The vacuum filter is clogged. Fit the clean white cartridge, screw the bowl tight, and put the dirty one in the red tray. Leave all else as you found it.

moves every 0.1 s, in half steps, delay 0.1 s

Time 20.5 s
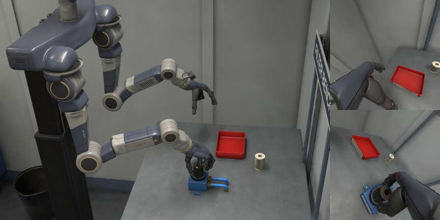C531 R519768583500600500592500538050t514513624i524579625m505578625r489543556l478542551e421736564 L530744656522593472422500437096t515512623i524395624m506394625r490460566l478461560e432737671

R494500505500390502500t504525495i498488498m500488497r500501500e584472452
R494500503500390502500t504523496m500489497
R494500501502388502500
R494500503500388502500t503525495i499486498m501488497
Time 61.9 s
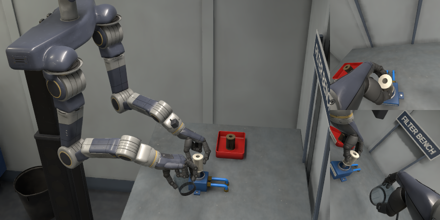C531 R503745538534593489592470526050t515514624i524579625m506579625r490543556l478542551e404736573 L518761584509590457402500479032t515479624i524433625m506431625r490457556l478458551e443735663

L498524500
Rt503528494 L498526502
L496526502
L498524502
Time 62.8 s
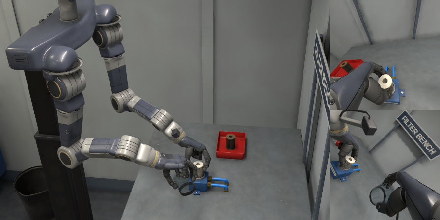C531 R503745538534593489592470526050t516514624i524579625m506579625r490543556l478542551e404736573 L518770583509591460402500479032t515479624i525433625m506431625r490457556l478458551e443735663

Lt500501500i500499500m500499500
Lt500502500i500498500m500498500
Lt500503500i500497500m500497500
L498500500t500504500i500496500m500496500
Lt500510500i500486500m500488500r500502503l500501504
Lt500511500i499484500m500485500l500501503
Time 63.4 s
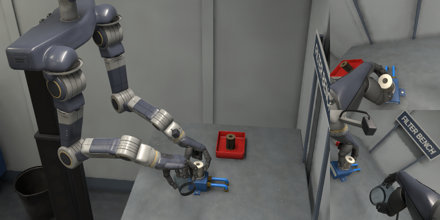C531 R503745538534593489592470526050t516514624i524579625m506579625r490543556l478542551e404736573 L518770584508591460402500479039t515483625i525429626m506428626r490457556l478458551e443735663

Lm500488500r500502507l501502506
Lt500504500r500500504l500500503
Lt500501500r500501503l500500503
Lr500500502l500500502
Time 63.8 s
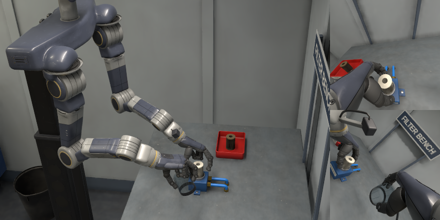C531 R503745538534593489592470526050t516514624i524579625m506579625r490543556l478542551e404736573 L518770583508591460402500479065t515493625i524414626m506414626r490459562l478460556e443735663

L498494504r500500502
L495474512r500500502
L494450527r500500502l501500501
L496436541
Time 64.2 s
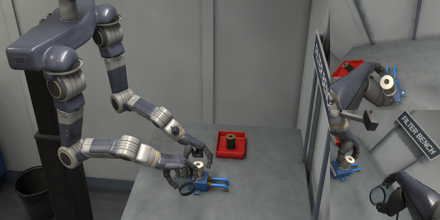C531 R503745538534593489592470526050t516514624i524579625m506579625r490543556l478542551e404736573 L518766585509591460402500479065t515493625i524414626m506413626r490459564l478460558e442735663

L497434555500498500500
L505448576502490500500l500501501
R500498504 L510468593502480502500
R506498518500492504500 L515478601502478502500
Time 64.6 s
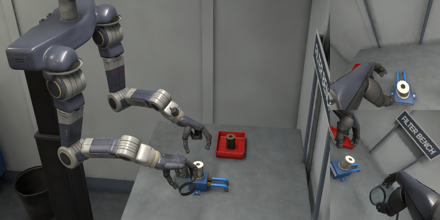C531 R503745538534593489592470526050t516514624i524579625m506579625r490543556l478542551e404736573 L519754599511591461404500474065t515493625i524414626m506413626r490459565l479461559e439736667

R509498533499482508500 L518480607502478502500
R514500547499474510500 L518482607502478502500
R519500556499468512500 L518482607504478500500
R522498560497466514500 L518480607504478500500
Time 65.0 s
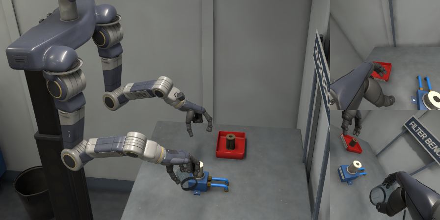C531 R506745546530595493588475540050t516514624i524579625m506579625r490543556l478542551e408736570 L523749622516592464409499458065t515493625i524414626m506413626r490459565l478461560e433736671

R522498562497466516500 L516480607502478502500
R522498562499468516500 L517482603502478502500
R522498562499468514500 L515484597504480502500
R522500562499466514500 L511486577504484500500
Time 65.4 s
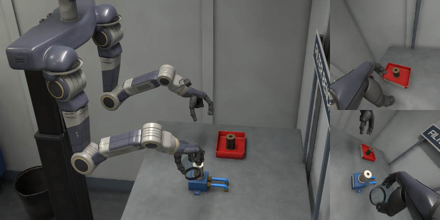C531 R511745560519598498578486561050t516514624i524579625m506579625r490543556l478542551e418736564 L528745646521593469418499443065t515493625i524414626m506413626r490459565l478461560e431736672

R520500562499466514500t501528494 L507488554502490500500
R520498562499466514500e558484473 L505494528500494500500
R522498560499466514500 L501498508
R519500551499468514500
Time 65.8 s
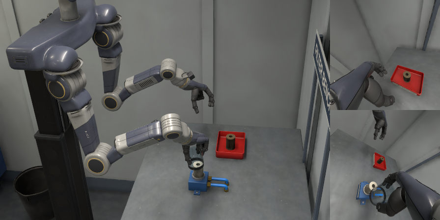C531 R515746574508600500560495580050t515514624i524579625m506579625r490543556l478542551e430733558 L529744655522593471422500438065t515493625i524414626m506413626r490459565l478461560e431736671

R514502543499472512500
R509514531499482506500
R504524522 L496498500
R499518512
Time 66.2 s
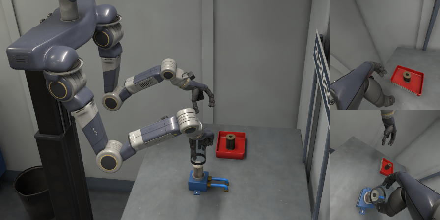C531 R519748582500600500546500589050t515514624i524579625m506579625r490543556l478542551e440729556 L530744655522593471422500438065t515493625i524414626m506413626r490459565l478461560e431736671

hold
R498500500
hold
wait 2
R498498498
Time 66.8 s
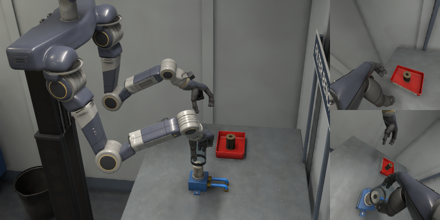C531 R519750583501600500546500589050t515514624i524579625m506579625r490543556l478542551e440729556 L529744655522593471422500438065t515493625i524414626m506413626r490459565l478461560e431736671

L498498498
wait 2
L498500500
hold
R498502500500494500500
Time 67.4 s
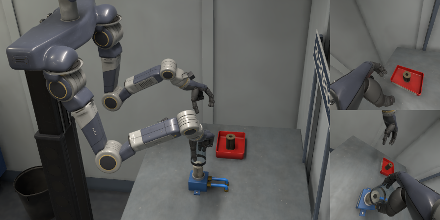C531 R519750583501600500546500589050t515514624i524579625m506579625r490543556l478542551e440729556 L529744655522593471422500438065t515493625i524414626m506413626r490459565l478461560e431736671

R498508500500486500500
R498514500500478500500
R498520500500470500500
R498524500500466500500
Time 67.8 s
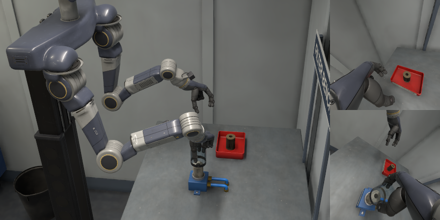C531 R519752583500600500537500593050t515514624i524579625m506579625r490543556l478542551e441729555 L529744655522593471422500438065t515493625i524414626m506413626r490459565l478461560e431736671

R498526500500464500500
R498528500500464500500
R496528502500464500500
R498528502500464500500
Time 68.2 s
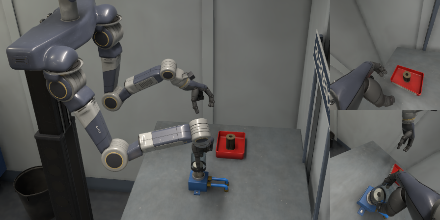C531 R519758583500600500511500599050t515514624i524579625m506579625r490543556l478542551e446726554 L529744655522593471422500438065t515493625i524414626m506413626r490459565l478461560e431736671

R498526500500464500500
R498524500500466500500
R498522500500470500500
R498516502500474500500
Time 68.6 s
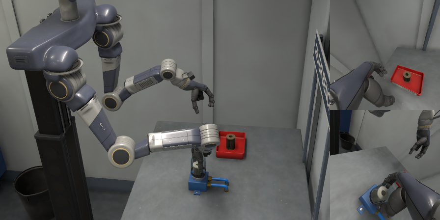C531 R519764583500600500483500599050t515514624i524579625m506579625r490543556l478542551e452722553 L529744655522593471422500438065t515493625i524414626m506413626r490459565l478461560e431736671

R498510502500480500500
R496508500500502500500
R498504498500532498500
R500502498500564498500
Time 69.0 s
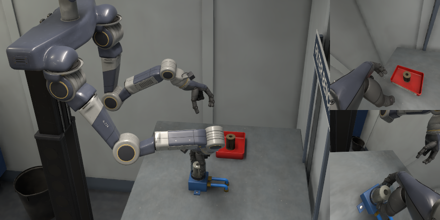C531 R518767583500600500472500596050t515514624i524579625m507579625r490543556l478542551e455720553 L529744655522593471422500438065t515493625i524414626m506413626r490459565l478461560e431736671

R498502498500592500500
R498502496500608500500
R498502496500614500500
R498502498500612500500t503528494i498486498
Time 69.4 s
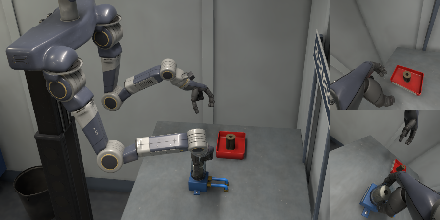C531 R518767583500600500532500595050t515514624i524579625m507579625r490543556l478542551e438730557 L529744655522593471422500438065t515493625i524414626m506413626r490459565l478461560e431736671

R496502498500610500500
R496502498500606500500
R496502498500602500500e451508533
R494502499500600500500e471504533
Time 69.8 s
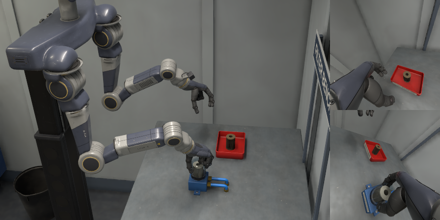C531 R518767583500600500591500541050t515514624i524579625m507579625r490543556l478542551e421736564 L529744655522593471422500438065t515493625i524414626m506413626r490459565l478461560e431736671

R494502499500598500500e491502529
R494502499500598500500e513500531
R494502501500604500500
R494502503500610500500
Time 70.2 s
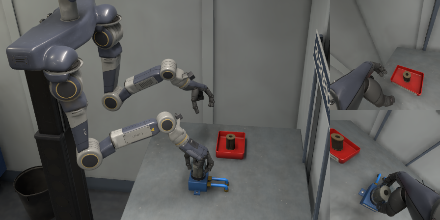C531 R518767583500600501595500470050t515514624i524579625m507579625r490543556l478542551e419736571 L529744655522593471422500438065t515493625i524414626m506413626r490459565l478461560e431737671

R496502502500612500500
R496502502500612502500
R496502502500612502500
R496502502500612502500
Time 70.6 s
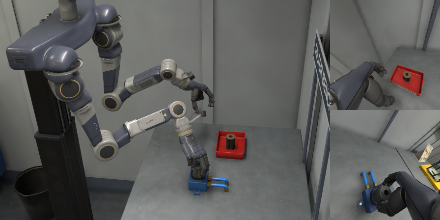C531 R518767583500600501542501409050t515514624i524579625m507579625r490543556l478542551e434732580 L529744655522593471422500438065t515493625i524414626m506413626r490459565l478461560e431737671

R498502502500612502500
R498502502500612500500
R498502502500612500500t504528494i498485498
R498502502500612500500
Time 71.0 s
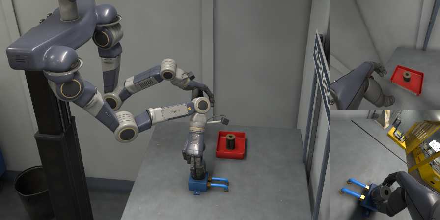C531 R518767583500600500461500408050t515514624i524579625m507579625r490543556l478542551e453720591 L529744655522593471422500438065t515493625i524414626m506413626r490459565l478461560e431737671

R498502502502596500500
R500502502502572500500t502529493i498484498
R498500502500544500500m499486497
Rt501529493
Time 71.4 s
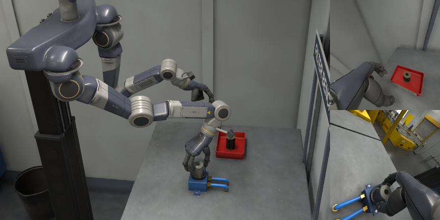C531 R518767584499600500411500454050t517515624i524580626m507579625r490543556l478542551e467705591 L529744655522593471422500438065t515493625i524414626m506413626r490459565l478461560e431737671

hold
hold
Rt500518497i499490499m500491498
R498502502t500503500i500498500m500498500
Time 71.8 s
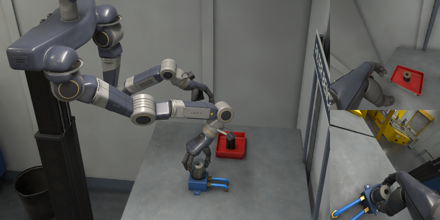C531 R518767584499600500408499461050t517515624i524580626m506579625r490543556l478542551e469704590 L529744655522593471422500438065t515493625i524414626m506413626r490459565l478461560e431737671

Rt500499500i500501500m500501500
Rt500497500i500502500m500502500
Rt500497500i500503500m500503500
Rt499493500i500506500m500506500r500499501l500499501
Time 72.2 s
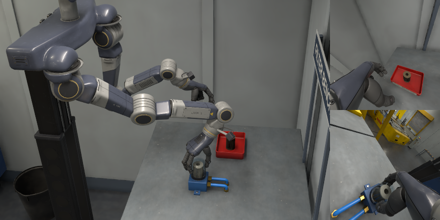C531 R518768584499600500408499461055t517513624i524583626m506582626r490543556l478542551e469704590 L529744655522593471422500438065t515493625i524414626m506413626r490459565l478461560e431737671

Rt499493500i499508500m500507500r500499502l500500503
Rt498495500i500505500m500504500r500498506l500499504
Ri500499500r500499504l501497504
Rt499500500r500499507l501498505
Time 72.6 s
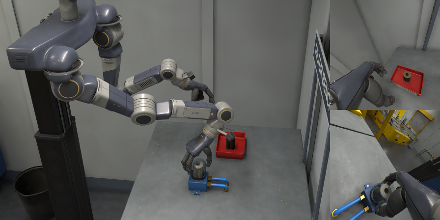C531 R518768584500600500408500461068t516506624i524590626m506588626r490541560l478541554e469704590 L530744655522593471422500438065t515493625i524414626m506413626r490459565l478461560e431737671

R496498498500492500500l500500503
R496498498500468500500l500500503
R496498498500440498500r500500502
R498500496500414498500e439556516
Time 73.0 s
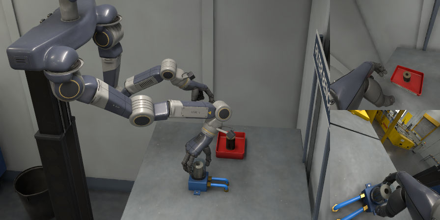C531 R518768584500600500416500446066t515506624i524587626m506588626r490541565l478539559e467706591 L530744655522593471422500438065t515493625i524414626m506413626r490459565l478461560e431737671

R498500498500398500500l501500501
R498498498500392500500
R498500498500390500500
R498500498500390500500
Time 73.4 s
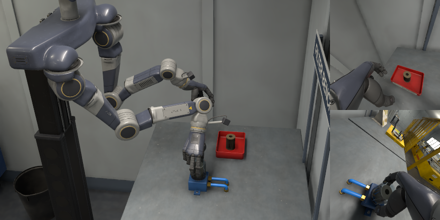C531 R518768584500600500477501403066t515506624i524587626m506588626r490540566l479539560e451720591 L529744655522593471422500438065t515493625i524414626m506413626r490459565l478461560e431736671

R496500498500390500500
R496500498500390500500
R498500498500390498500
R498500498500390498500
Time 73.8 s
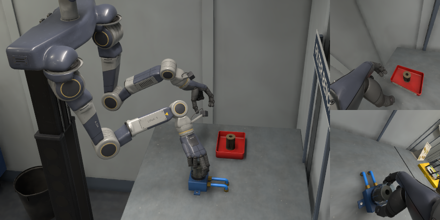C531 R518768584499600500558501418066t515506624i524587626m506588626r490540566l479539560e433732580 L529744655522593471422500438065t515493625i524414626m506413626r490459565l478461560e431736671

R498500498500392500500
R500498498500398500500
R500498498502404498500e477504470
R500500498502406498500e497502468
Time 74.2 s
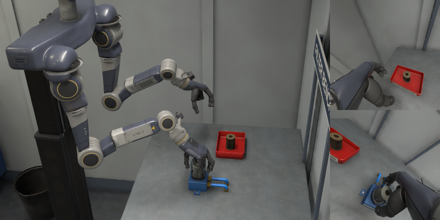C531 R518767584499600500599501485066t515506624i524587626m506588626r490540566l479539560e419736571 L529744655522593471422500438065t515493625i524414626m506413626r490459565l478461560e431736671

R500500496502406500500e519498468
R500498498502400500500e541492462
R500500496500394500500
R499500494500390500500
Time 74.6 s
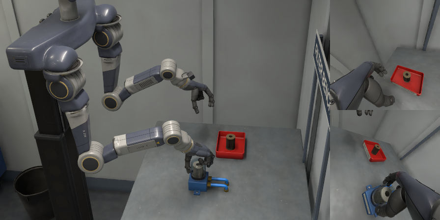C531 R518767584500600500583500556066t515506624i524587626m506588626r490540566l479539560e422735564 L529744655522593471422500438065t515493625i524414626m506413626r490459565l478461560e431736671

R498498496502390502500
R498496498502390502500
R500496498500390502500
R500496496500390502500
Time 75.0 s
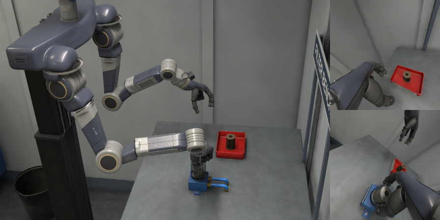C531 R518768584501600500514500599066t515506624i524587626m506588626r490540566l479539560e440729556 L529744655522593471422500438065t515493625i524414626m506413626r490459565l478461560e431736671

R498496496500390502500
R498496498500406500500
R498496500502428500500
R496496500502456500500
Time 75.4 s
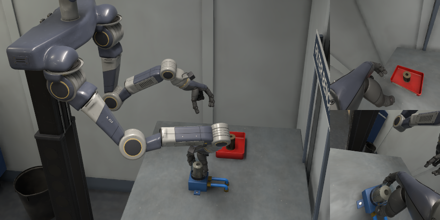C531 R518767583500600500442500582066t515506624i524587626m506588626r490540566l479539560e461715553 L530744655522593471422500438065t515493625i524414626m506413626r490459565l478461560e431736671

R498498498500484500500
R498498498
hold
R498500500500500500500t500502500m500498500
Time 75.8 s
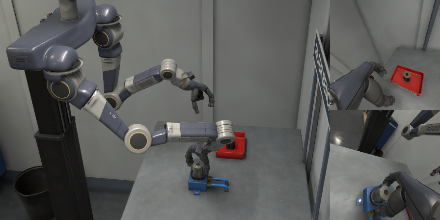C531 R518767583500600500432500574066t515506624i524587626m506588626r490540566l479539560e465711555 L529744655522593471422500438065t515493625i524414626m506413626r490459565l478461560e431736671

R498500500t500510500i500492500m500490500
Rt500512500i500490500m500488500
Ri500490500m500495500
Rt500501500i500499500m500499500
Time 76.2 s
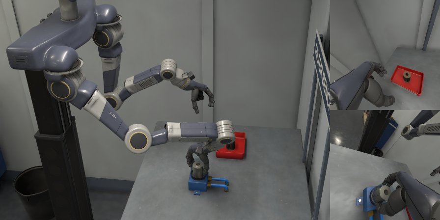C531 R518767583500600500432500573053t515513625i524580626m506580626r490540566l479539560e465711555 L529744655522593471422500438065t515493625i524414626m506413626r490459565l478461560e431736671

Rt501517497i499492498m500491497r500500498l500500498
Rt502533492i498484497m500483495r500500497
Rt503542487i498479496m500479493l501500497
Rr500500497l501501497
R496498500500518500500t504542486i498477495m500477493r500500497
R496498500500542500500t503540488i497478496m500478494l501500498
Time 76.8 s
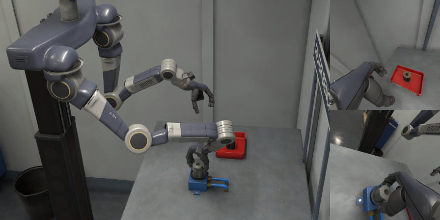C531 R518767583500600500433500575049t515515624i525580625m506579625r490540562l479540556e465711555 L530744655522593471422500438065t515493625i524414626m506413626r490459565l478461560e431736671

R496498500500570500500t504536490i497480497m500480495r500500497l500500498
R496500500500596500500t503531492i497484497m500483495l500500498
R496500500500608500500t503525495i498487498m500487497r500501497l500500498
R496500500500610500500t502519497i498490499m500490498r500501497l500501498
